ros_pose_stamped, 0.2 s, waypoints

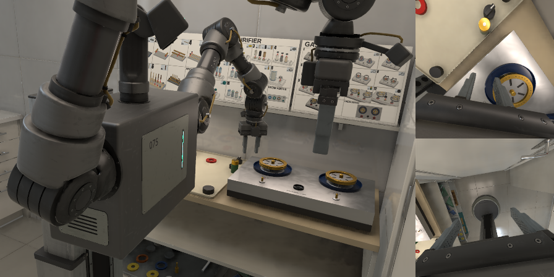R 450 -77 479, 0 0 -100, 0 -100 0, 110. L 162 708 158, -3 6 -100, 87 50 0, 40. Base. Camera 458 -642 631, -32 90 -30, 93 36 5
right_pose: {position: {x: 0.4504, y: -0.0766, z: 0.4788}, orientation: {x: -1.000, y: 0.000, z: 0.000, w: 0.000}}
right_gripper: {position: 0.1100}
left_pose: {position: {x: 0.1620, y: 0.7084, z: 0.1583}, orientation: {x: -0.501, y: -0.865, z: -0.018, w: 0.029}}
left_gripper: {position: 0.0396}
base: {forward: 0.0000, left: 0.0000, turn_left: 0.000}

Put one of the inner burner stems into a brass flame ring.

right_pose: {position: {x: 0.4501, y: -0.0762, z: 0.4790}, orientation: {x: -1.000, y: 0.000, z: 0.000, w: 0.000}}
left_pose: {position: {x: 0.1007, y: 0.7114, z: 0.1490}, orientation: {x: -0.463, y: -0.886, z: -0.019, w: 0.035}}
